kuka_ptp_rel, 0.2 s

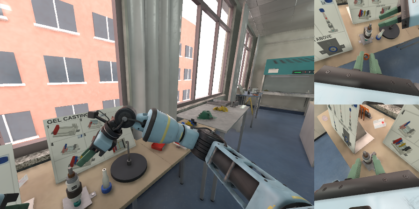R joints 113 40 -65 94 -86 64 -10, 615 -103 1055, 35 64 -68, 88 -48 1, 34. L joints 142 32 -85 123 -102 75 66, 477 29 1097, 57 -33 -75, -51 -86 -1, 18. Torso joints 375. Base. Camera 194 -63 1328, 72 -66 -23, -68 -74 0

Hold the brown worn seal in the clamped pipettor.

R: PTP_REL {A1 1.30, A2 -1.89, A3 -0.48, A4 -1.44, A5 -0.30, A6 1.55, A7 0.86}
L: GRIP(0.2)
